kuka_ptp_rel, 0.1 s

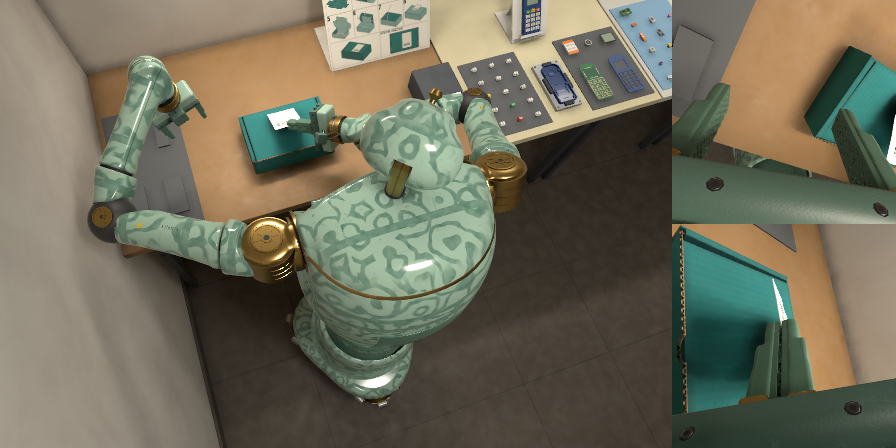R joints 71 25 -88 121 22 -58 12, 470 89 940, 58 72 -38, 54 1 84, 0. L joints 92 65 -67 102 132 -118 93, 504 344 1012, 10 -14 -99, 28 -95 16, 80. Torso joints 275. Base. Camera -214 252 2046, 32 -15 -93, -32 -95 4

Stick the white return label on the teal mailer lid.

R: PTP_REL {A1 -1.33, A2 0.06, A3 -0.31, A4 -0.44, A5 -1.78, A6 0.64, A7 -0.01}
R: GRIP(0.3)
L: PTP_REL {A1 0.01, A2 -0.03, A3 0.00, A4 -0.09, A5 0.01, A6 -0.02, A7 -0.04}
